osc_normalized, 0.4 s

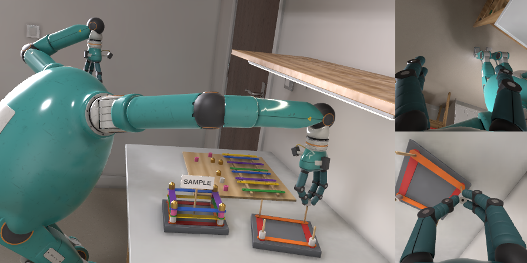R 484 -644 97, 4 -1 -100, 100 -1 4, 4, tips 0 -11 145, 12 10 147, -12 11 146. L 264 390 236, 0 -1 -100, 0 -100 1, 126, tips 0 75 145, 12 -74 147, -12 -74 147. Base. Camera -433 -1338 537, 58 78 -25, 82 -57 11

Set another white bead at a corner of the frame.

[-0.002, 0.002, -0.115, 0.000, 0.000, 0.000, 1.00, 0.000, 0.000, 0.000, 0.000, 0.000, 0.000, 0.000, 0.000, 0.000, 0.000, 0.000, 0.000, 0.000, 0.000, 0.000, -1.00, 0.000, 0.000, 0.000, 0.000, 0.000, 0.000, 0.000, 0.000, 0.000, 0.000, 0.000, 0.000]
